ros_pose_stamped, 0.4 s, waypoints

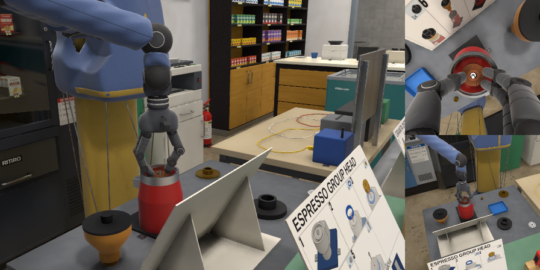R 727 -367 184, 0 0 -100, -45 -89 0, 31, tips 0 -24 177, 15 31 178, -15 30 178. Base. Camera 1568 -1038 588, -68 68 -28, 71 71 0
pose: {position: {x: 0.7274, y: -0.3667, z: 0.1841}, orientation: {x: -0.973, y: 0.232, z: 0.001, w: 0.001}}
gripper: {position: 0.0314}
thumb: {thumb_x: 0.0000, thumb_y: -0.0236, thumb_z: 0.1768}
index: {index_x: 0.0152, index_y: 0.0306, index_z: 0.1779}
middle: {middle_x: -0.0152, middle_y: 0.0301, middle_z: 0.1784}
base: {forward: 0.0000, left: 0.0000, turn_left: 0.000}

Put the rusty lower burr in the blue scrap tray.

pose: {position: {x: 0.7274, y: -0.3667, z: 0.1921}, orientation: {x: -0.973, y: 0.232, z: 0.001, w: 0.000}}
gripper: {position: 0.0166}
thumb: {thumb_x: 0.0000, thumb_y: 0.0193, thumb_z: 0.1509}
index: {index_x: 0.0152, index_y: -0.0044, index_z: 0.1639}
middle: {middle_x: -0.0152, middle_y: -0.0069, middle_z: 0.1634}
base: {forward: -0.0003, left: 0.0006, turn_left: 0.000}
